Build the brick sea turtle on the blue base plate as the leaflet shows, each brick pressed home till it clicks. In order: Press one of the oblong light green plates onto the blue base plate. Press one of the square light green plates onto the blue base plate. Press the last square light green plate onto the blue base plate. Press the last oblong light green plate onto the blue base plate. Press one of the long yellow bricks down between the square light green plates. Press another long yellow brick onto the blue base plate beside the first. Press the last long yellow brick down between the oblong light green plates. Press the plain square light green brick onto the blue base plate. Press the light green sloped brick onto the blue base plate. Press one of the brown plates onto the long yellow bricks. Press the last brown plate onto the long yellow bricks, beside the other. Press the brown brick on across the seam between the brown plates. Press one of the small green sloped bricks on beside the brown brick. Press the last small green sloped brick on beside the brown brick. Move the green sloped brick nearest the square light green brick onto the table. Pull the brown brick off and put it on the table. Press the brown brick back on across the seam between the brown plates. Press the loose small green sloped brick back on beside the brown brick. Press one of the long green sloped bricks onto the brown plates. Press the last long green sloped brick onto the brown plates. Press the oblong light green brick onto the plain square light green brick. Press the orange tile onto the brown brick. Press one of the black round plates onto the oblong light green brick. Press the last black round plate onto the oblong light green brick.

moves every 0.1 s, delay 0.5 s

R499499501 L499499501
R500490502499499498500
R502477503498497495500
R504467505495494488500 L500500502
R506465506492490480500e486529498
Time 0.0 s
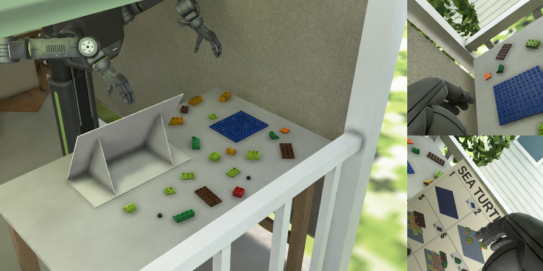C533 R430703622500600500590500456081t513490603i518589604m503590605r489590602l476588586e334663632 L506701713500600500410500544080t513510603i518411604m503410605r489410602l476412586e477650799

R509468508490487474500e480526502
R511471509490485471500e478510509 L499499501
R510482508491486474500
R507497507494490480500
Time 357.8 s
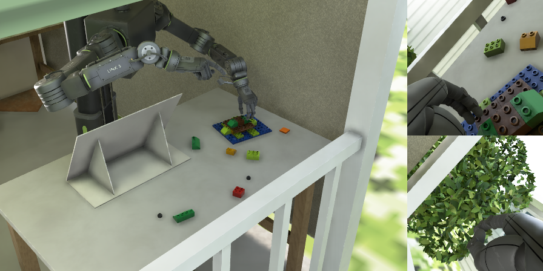C533 R507665574550587500587450500000t528565579i524592602m505534554r492532550l482531546e396664558 L546751675501600499448502585037t512486604i520436605m505436605r492466552l482467546e500709763

L500508500
L499507500
L498506501
L499505501
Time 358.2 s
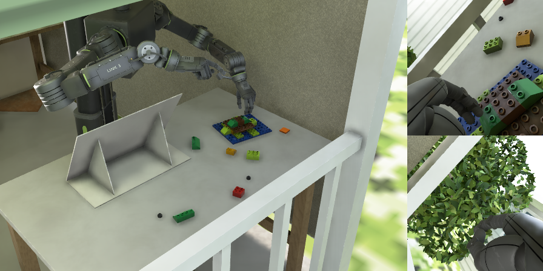C533 R507665574550587500587450500000t528565579i524592602m505534554r492532550l482531546e396664558 L544750682500600500449500586037t513485604i520436605m505436605r492466555l482468550e499706769

L499506501
L499508501
L499510501
L499511502
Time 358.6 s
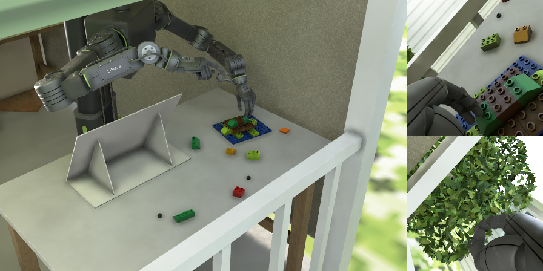C533 R507665574550587500587450500000t528565579i524592602m505534554r492532550l482531546e396664558 L544753681500600500449500586036t513485604i520436605m505436605r492466555l482468550e499707768

L499511502
Li501498501
hold
Li502497501
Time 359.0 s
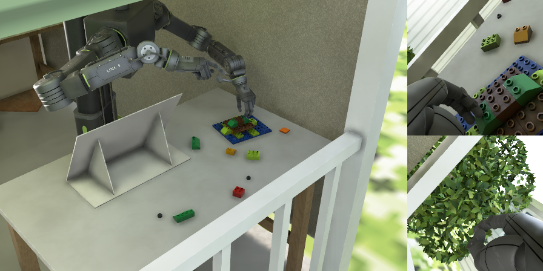C533 R506665574550586500586450500000t528565579i524592602m505534554r492532550l482531546e396664558 L544753681501600498449502586036t513485604i519437605m505436605r492466555l482468550e498708768

hold
Li502496502
Rt500495507i499500501m500499503
Rt497477520i498499502m500499518r500500501
Rt492446526i496497502m500522544r500501503l500500501
Rt489436519m500550547l501500501 Li501495501
Rt488447505m501550531r500502505l501502504
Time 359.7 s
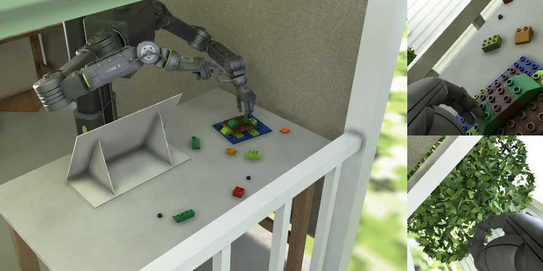C533 R506665574550586500586450500000t528565579i524592602m505534554r492532550l482531546e396664558 L545754681501600497449503586036t513485604i520437604m505436605r492466555l482468550e498708768

Rt491468497r500501502l501501502 Li501494501
Rm501518500
Rr500500501l500500501
Li502494502
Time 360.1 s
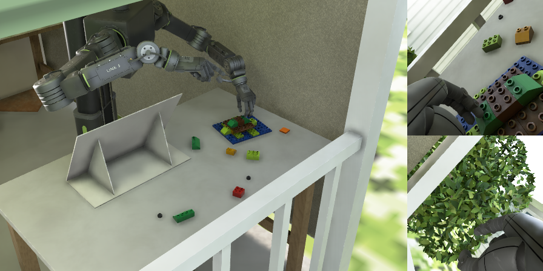C533 R506665574550586500586450500036t522521606i521590604m504550597r492532552l482531547e396664558 L544753681501600497449503586036t513485604i520438605m505436605r492466555l482468550e498708768

R501502500t500504501i500495501m500498499 Li502493502
R498514495500499501500t500502501i499494502m500499500 L499505500502500501500
R495529489500497503500t500509502i499493502m500495500r500501499l500501499e489510504 L499499500500500500500e501501497
R492545482500492508500t500502501i500499501m500497500r500501500l500501500 L499496499e501497501
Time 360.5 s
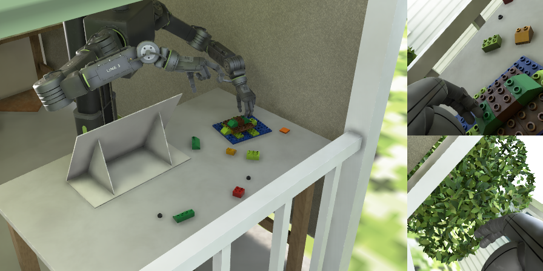C533 R506665574550586500586450500081t513490603i520589604m506586606r492533554l483532549e396664558 L544753681501600497449503586036t513485604i520437605m505436605r492466555l482468550e498708768

R490554478499487512500 L499493500i501493500
R488557477498483516500l500500501 L499480503500500499500i500498499
R487556478497481518500 L499466509499499499500i499502499
R488554480495479519500i500501500 L501453521497496498500i499505499
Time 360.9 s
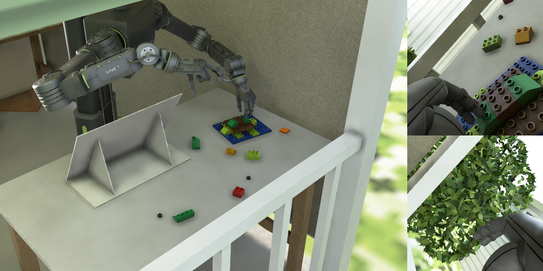C533 R506667573550587500587450500081t513492604i520585605m506588605r492533555l482532550e395664558 L544753681501600497449503586036t513485604i520437606m505436605r492466555l482468550e498708768

R489554480494479519500 L503445531495494497500
R490555480493479518500i500501499 L503442539493492496500
R489557480492481517500 L503441542492490495500
R487560479493484513500i500502499 L503441543491489494500
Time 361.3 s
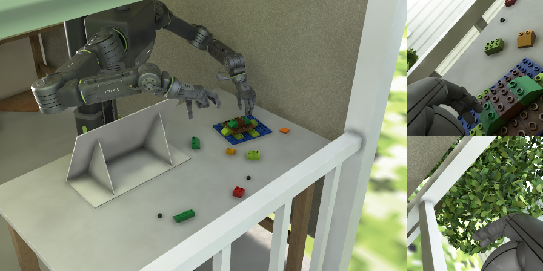C533 R503687565535593506592464515078t513494605i520585606m506585605r492534555l482533550e392666559 L544749681502600497449504586039t513485604i521431606m505436605r492466555l482468550e498706769

R486563477494488510500 L503442543491488493500
R485566476 L502442543491488492500
R485567475 L502442543491487491500
R484568475 L502442543491487491500
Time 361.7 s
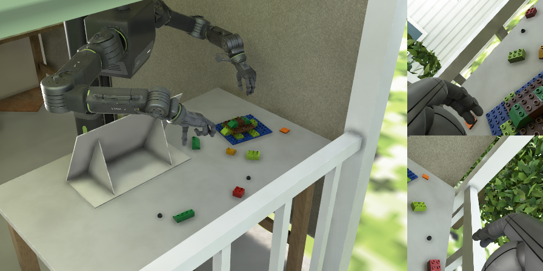C533 R498709557509599505590490543078t513494605i520584606m506585605r492534555l482533550e401664557 L546727694508599490442513580037t512485604i520435605m505436605r492466555l482468550e495695783

R485566475498500500500 L502442542492487491500
R488558480 L502442542492488491500
R492546486 L503442542493489491500e458440517
R495528493 L503442542494490492500e457445511
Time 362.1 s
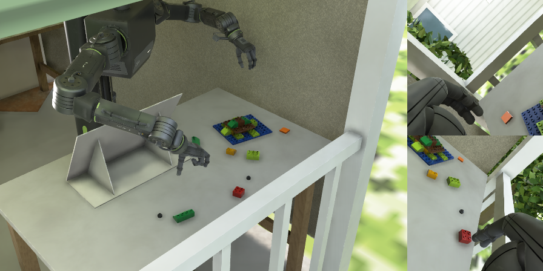C533 R493730549500600501585499553077t513494605i520583606m506585605r492534555l482533550e407664555 L547709706518597482433525570037t512485604i520435605m505436605r492466555l482468550e488685794

R497512497 L503443542495491492500e460456505
L502450536496493494500e466465502
L501461529497495496500e475477500
L501477518
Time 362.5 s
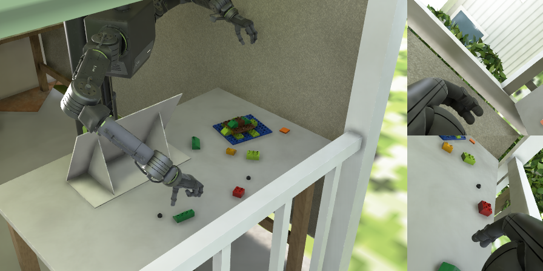C533 R489752541500600501584500553077t513494605i520583606m506585605r492534555l482533550e414668555 L549689721532592476427540556037t512485604i520435605m505436605r492466555l482468550e475665804

hold
L500497503
hold
hold
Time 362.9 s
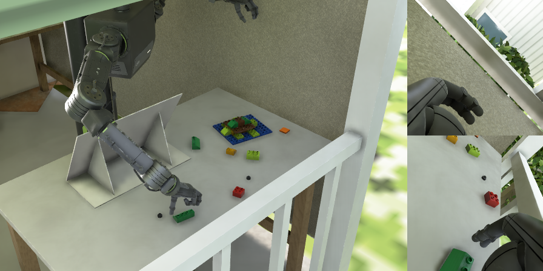C533 R488757540500600500585500553077t513494605i520583606m506585605r492534555l482533550e417671555 L550669735542587475426549545037t512485604i520435605m505436605r492466555l482468550e461648807

hold
hold
hold
R500499500
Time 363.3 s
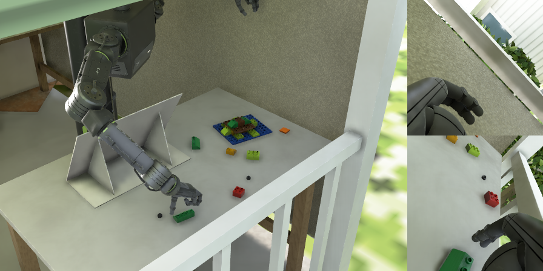C533 R488757540500600500585500553077t513494605i520583606m506585605r492534555l482533550e417671555 L551665738543587474425550544037t512485604i520435605m505436605r492466555l482468550e457644807

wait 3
R498510501
R497519501500501500500
R497521501
R498516501
R499508501
hold
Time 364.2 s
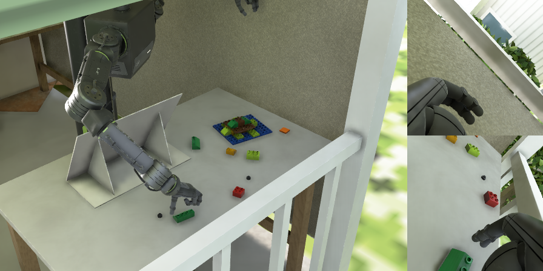C533 R488758539500600500585500553077t513494605i520583606m506585605r492534555l482533550e418671555 L551665738543587475425550544037t512485604i520435605m505436605r492466555l482468550e457644807

R499500500
hold
Rt500505500i500500499m500495500
Ri500500499
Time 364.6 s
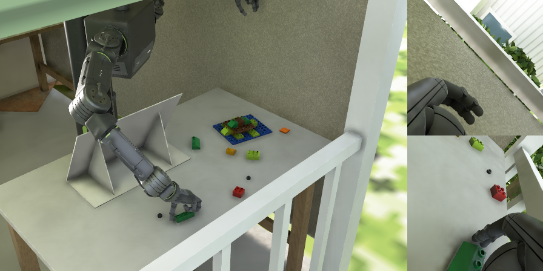C533 R487764540500600500585500552077t513494605i520583606m506585605r492534555l482533550e420674555 L551665738543587475425550544037t512485604i520435605m505436605r492466555l482468550e457644807

Ri500500499m500495500
Rt500503500i500502499m500495500
Rt500504500i500503498m500495500
Rt500504500i500504498m500495500
Rt500504500i501508498m500495500
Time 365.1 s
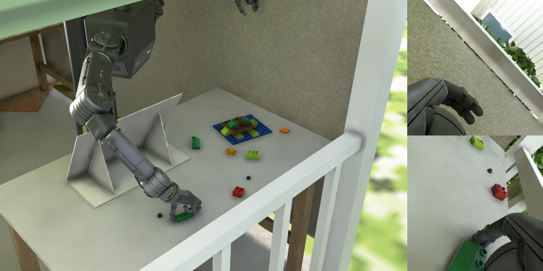C533 R487764540500600500585500552073t513497605i520581607m506582605r492534555l482533550e421674555 L551665738543587475425550544037t512485604i520435605m505436605r492466555l482468550e457644807

Rt500504501i500505499m500497500
Rt500518500i500497501m500492499r500500498l500500498
Rt501531496i499487502m499486497
Rt501533495i499486502m499483497r500500497l501500498
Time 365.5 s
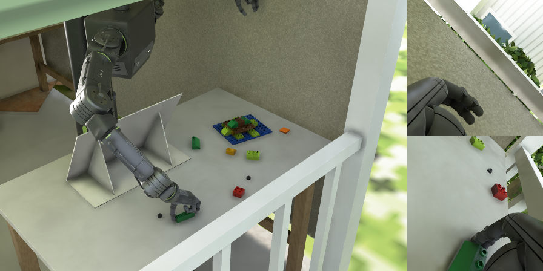C533 R487764540500600500585500552064t513501605i519579607m506576605r492534555l482533550e420674555 L551665738543587475425550544037t512485604i520435605m505436605r492466555l482468550e457644807

Ri500489501m500479496l501500498
Rt501530494i500488501m500477496r499500498
Rm500478496r499500498l500500498
Rt500531494i499489501r500500498l500500498
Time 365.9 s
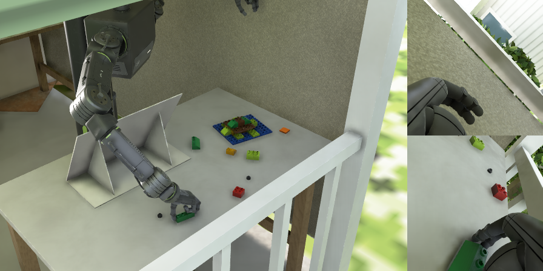C533 R487764540500600500585500552059t513506605i519579607m505577605r492534554l482533549e420674555 L551665738543587475425550544037t512485604i520435605m505436605r492466555l482468550e457644807

hold
R500490501i500490501r500500498l500501498
R501473502
R511460512
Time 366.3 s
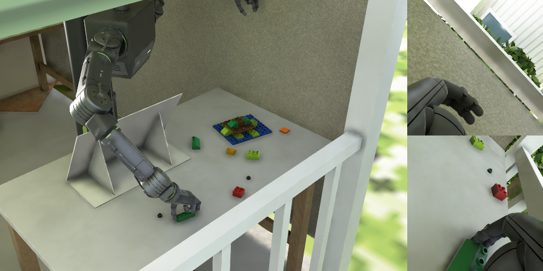C533 R487764540500600500585500552058t514506605i519577607m505576605r491534551l482533546e420674555 L551665738543587475425550544037t512485604i520435605m505436605r492466555l482468550e457644807

R526458528r500501498l500501499
R541465543
R551477552
R555485556
R556490558
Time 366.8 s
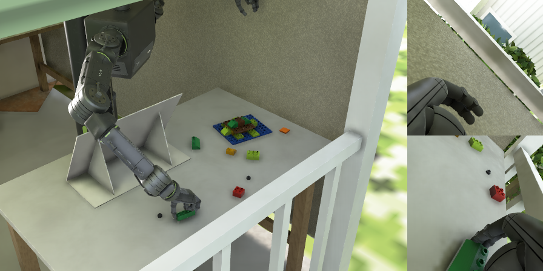C533 R488759540500600499585501552058t513506605i520577607m505576605r492534549l482534544e417671555 L551665738543587475425550544037t512485604i520435605m505436605r492466555l482468550e457644807

R555491558e548495506
R555491558e553493510
R554491558e558491515
R553491559
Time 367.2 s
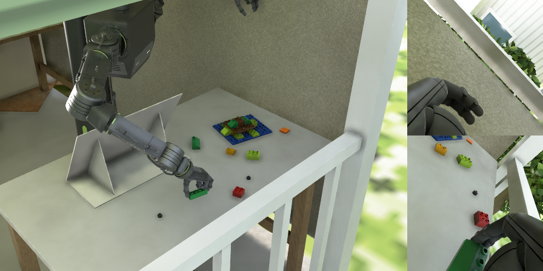C533 R500749552500600499585501552058t513506605i520577607m505576605r492535547l482535543e420669555 L551665738543587475425550544037t512485604i520435605m505436605r492466555l482468550e457644807

R549493563
R541494567e554489526
R528496573e547488527
R514497577e537492524
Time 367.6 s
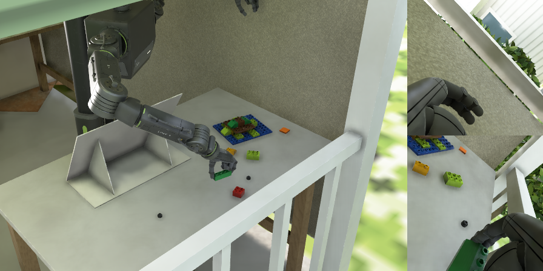C533 R520746572499600499585501552058t513506605i520577607m505576605r492535547l482535543e436668557 L551665738543587475425550544037t512485604i520435605m505436605r492466555l482468550e457645807

R502498579e533495524
R495499580501500499500
R491500580
R490501580
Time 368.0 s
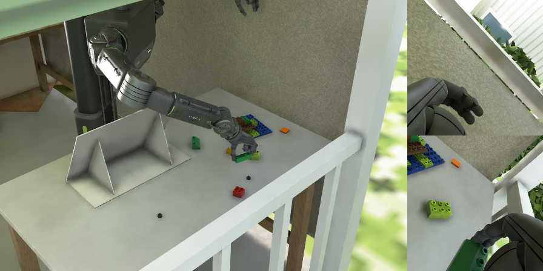C533 R540743597499600499585501552058t513506605i520577607m505576605r492535547l482535543e460663567 L551665738543587475425550544037t512485604i520435605m505436605r492466555l482468550e457644807

R490501579
R490500579e529516535
R489502579
R489504579
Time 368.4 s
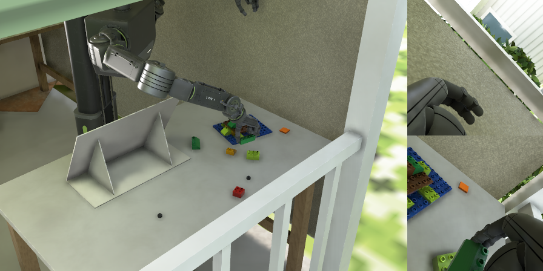C533 R541743626499600499585501553058t513506605i520577607m505576605r492535547l482535543e471662576 L551665738543587475425550544037t512485604i520435605m505436605r492466555l482468550e457643807

R490510568
R493517547
R496519525
R498514509t500531494i499490501m500479496r500501499e503510511
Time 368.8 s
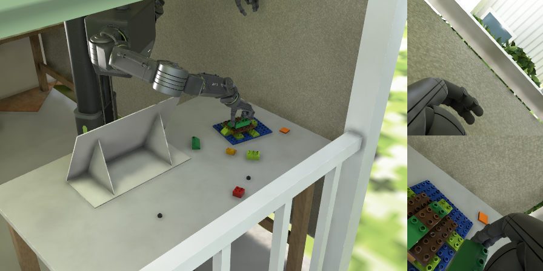C533 R538743654500600499585501553058t513506605i520577607m505576605r492535547l482535543e481668587 L551665738543587475425550544037t512485604i520435605m505436605r492466555l482468550e457644807

R498507503
hold
hold
hold
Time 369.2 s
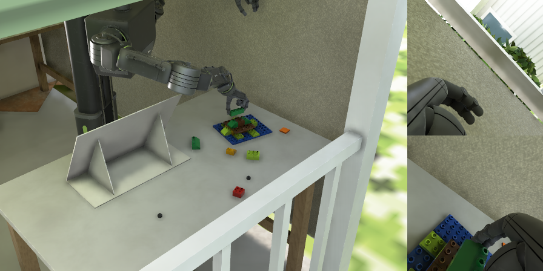C533 R535748676499600499585501553058t513506605i520577607m505576605r492535547l482535543e488676600 L551665738543587474425550544037t512485604i520435605m505436605r492466555l482468550e457644807

hold
hold
hold
hold
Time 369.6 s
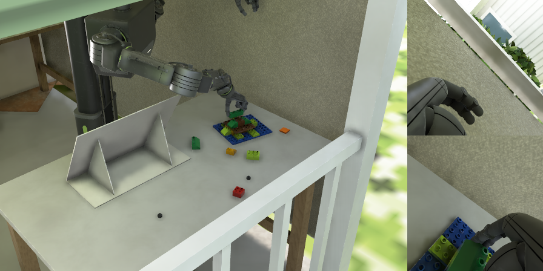C533 R535751678500600500585500553058t512506605i519577607m505576605r492536547l482535543e488677602 L551665738543587474425550544037t512485604i520435605m505436605r492466555l482468550e457644807

R498499498
hold
R499499498
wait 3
R499499497499501500500
